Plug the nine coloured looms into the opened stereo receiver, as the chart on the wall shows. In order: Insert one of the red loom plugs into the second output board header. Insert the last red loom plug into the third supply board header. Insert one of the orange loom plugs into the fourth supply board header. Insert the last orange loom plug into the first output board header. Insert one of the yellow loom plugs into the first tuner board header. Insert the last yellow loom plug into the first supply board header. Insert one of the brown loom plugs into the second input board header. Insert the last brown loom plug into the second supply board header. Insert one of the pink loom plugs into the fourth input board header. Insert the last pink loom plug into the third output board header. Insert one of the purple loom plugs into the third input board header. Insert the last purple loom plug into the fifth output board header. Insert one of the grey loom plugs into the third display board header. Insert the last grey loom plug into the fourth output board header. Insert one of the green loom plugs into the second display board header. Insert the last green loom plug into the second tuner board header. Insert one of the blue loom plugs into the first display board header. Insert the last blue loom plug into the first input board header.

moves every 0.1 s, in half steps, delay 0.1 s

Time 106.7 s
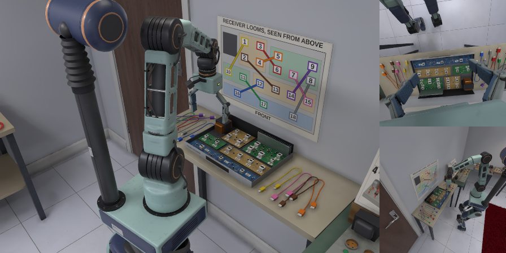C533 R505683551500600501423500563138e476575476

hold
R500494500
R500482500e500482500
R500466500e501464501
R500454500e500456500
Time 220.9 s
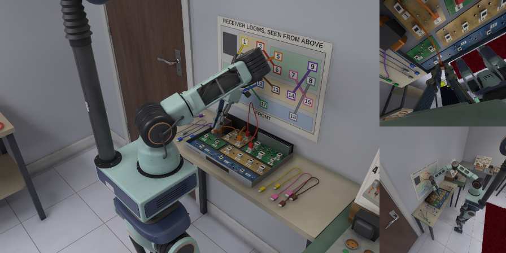C533 R514713581464590476541492409011e540616515

R525494506495520469500
R525496506494520471500
R525496506494520471500
R525494506495520469500e475474514
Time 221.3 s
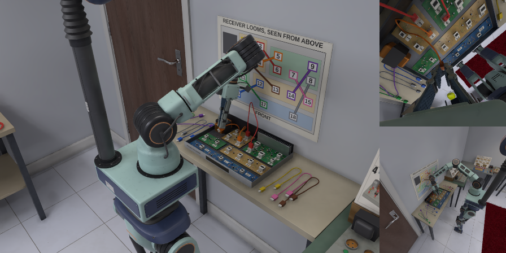C533 R520712582482595477523481405011e535607518

R525494503495520469500e474476516
R525496503495520469500
R525494506495520469500
R525494506495520469500
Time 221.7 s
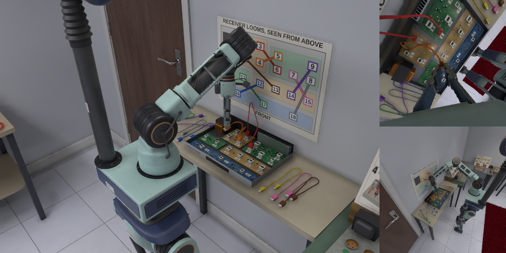C533 R525710583499597475503475403011e529601522

R526494504495520469500
R525494503494520471500
R524494505496520472500
R524494505497520470500
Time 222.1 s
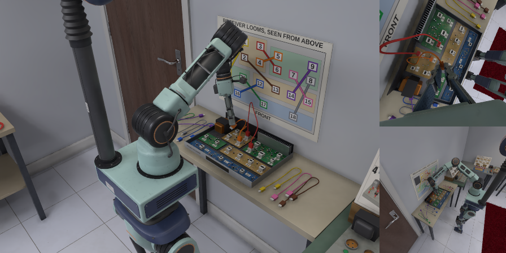C533 R531709584517594470482473405011e522599528

R526494504495520469500
R525494506495520469500
R524496505495520469500
R525494503495520469500
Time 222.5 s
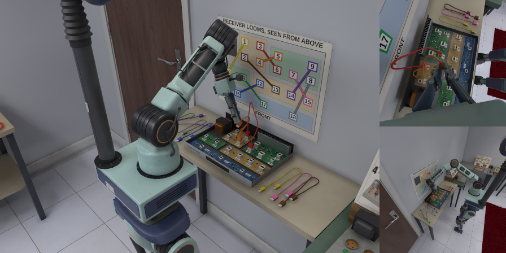C533 R536708585531588464462476411011e516600535

R525494503495522469500
R525494503494522471500
R524494505494520471500
R524496505495520469500
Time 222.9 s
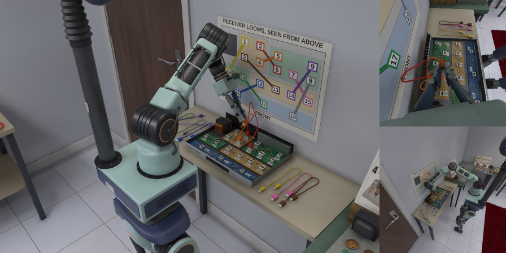C533 R541707585542579456445483418011e510605543

R524498505493520468500
R522506504494518471500
R518534503495514476500
R513560502497510483500
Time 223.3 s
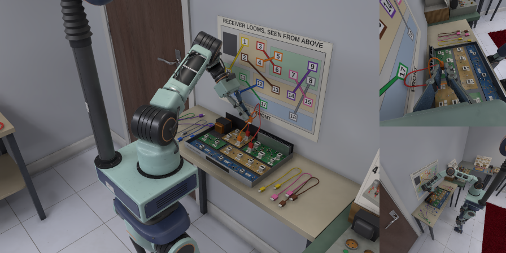C533 R547707587551565444429495430011e505615551

R507574500e499570519
R506572499
R513556492501500498500
R521536491
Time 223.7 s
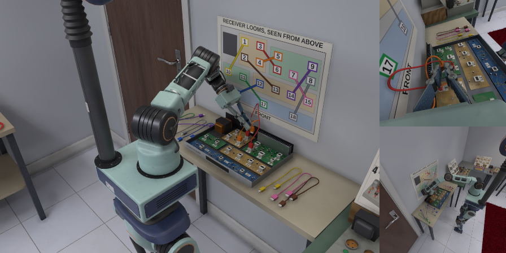C533 R549719587553560440426499433011e504630556

R525520489
R524510488
R513504492
R505500496
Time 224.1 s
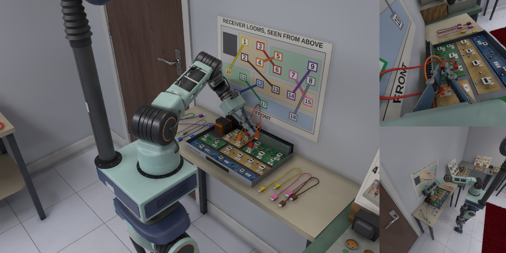C533 R554726584553560440425500433011e506634555

hold
hold
hold
R500506503
R500514503502502501500
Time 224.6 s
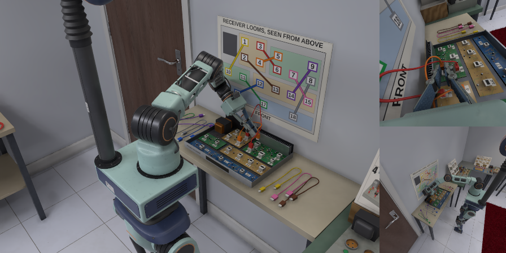C533 R554726584553560440426500433011e506633555

R500516503
R500516503500502503500
R502512501
R501510498
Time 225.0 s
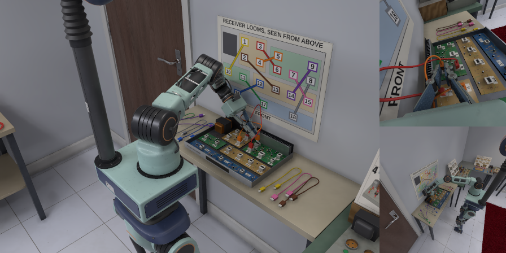C533 R555729585552561440425500434011e506637555

R502510497
R504510498
R503512500
R500512500
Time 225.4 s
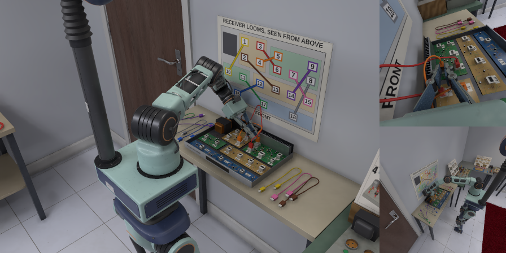C533 R555731584552561440425499434011e506638555

R500512500
R500512500
hold
hold
